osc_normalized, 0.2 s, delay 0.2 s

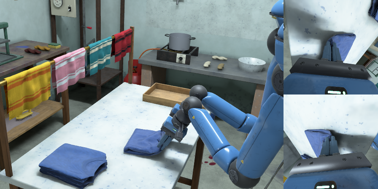R 469 -191 55, 47 3 -88, -88 -5 -47, 6. L 470 -53 56, 47 3 -88, 88 5 47, 7. Base. Camera 219 1045 759, 28 -88 -39, -95 -32 5

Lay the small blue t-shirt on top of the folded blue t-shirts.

[0.005, -0.001, 0.018, 0.001, -0.019, 0.000, 0.91, 0.006, 0.000, 0.021, -0.002, -0.009, 0.004, 0.88, 0.000, 0.000, 0.000]
